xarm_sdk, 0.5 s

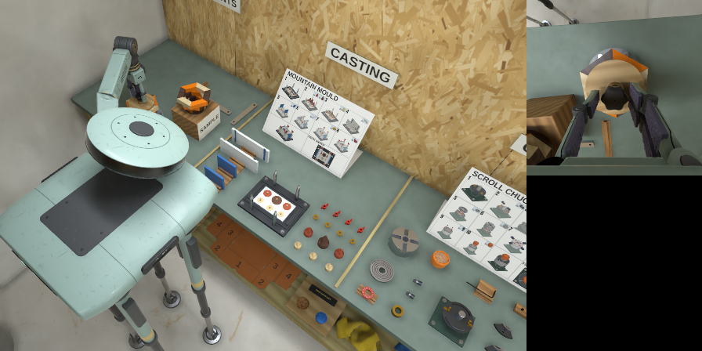R 497 543 144, 0 0 -100, 7 100 0, 48. Base. Camera -213 -611 1318, 49 33 -81, 61 -79 5
arm.set_servo_cartesian([497.4, 543.3, 144.3, 180.0, 0.2, 176.1])
arm.set_gripper_position(343)
base.move(0.0, 0.0, 0.0)

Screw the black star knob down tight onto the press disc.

arm.set_servo_cartesian([497.4, 543.2, 144.9, 180.1, 0.2, 198.9])
arm.set_gripper_position(215)
base.move(0.1, 0.0, 0.0)
